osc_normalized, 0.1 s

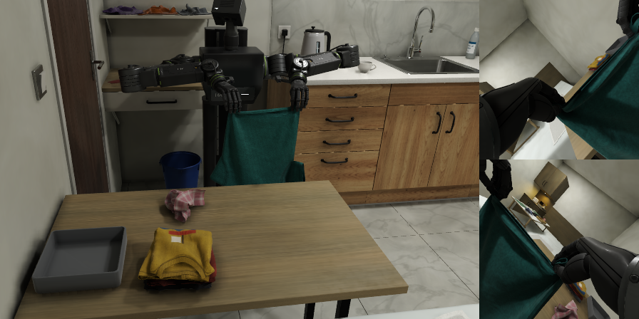R 475 -50 1009, 44 17 -88, 82 32 47, 0, tips 14 43 100, 20 50 105, 3 47 104, -10 43 103, -23 45 92. L 475 172 1009, 46 -11 -88, -85 22 -47, 0, tips 10 -47 99, 20 -44 104, 3 -52 107, -10 -42 102, -23 -44 92. Base. Camera 1911 -298 1489, -89 17 -42, 17 98 2

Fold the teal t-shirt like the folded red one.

[0.009, -0.002, -0.004, 0.000, 0.000, 0.000, 1.00, 0.000, 0.000, 0.000, 0.000, 0.000, 0.000, 0.000, 0.000, 0.000, 0.000, 0.000, 0.000, 0.000, 0.000, 0.000, 0.009, -0.002, -0.004, 0.000, 0.000, 0.000, 0.99, 0.000, 0.000, 0.000, 0.000, 0.000, 0.000, 0.000, 0.000, 0.000, 0.000, 0.000, 0.000, 0.000, 0.000, 0.000, 0.113, -0.001, 0.000]
